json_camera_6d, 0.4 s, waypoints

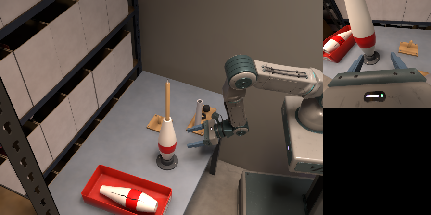R 126 134 1561, -91 26 31, 4 -70 71, 79. Base. Camera 1325, -1 -71 -71
{"arm": {"position": [0.126, 0.134, 1.561], "rotation": [-0.404, -0.661, -0.632, 0.042, -0.704, 0.709], "gripper": 0.079}, "base": [0.000, 0.000, 0.000]}

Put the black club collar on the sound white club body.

{"arm": {"position": [0.207, 0.079, 1.641], "rotation": [-0.515, -0.680, -0.522, 0.214, -0.692, 0.690], "gripper": 0.061}, "base": [0.000, 0.000, 0.000]}
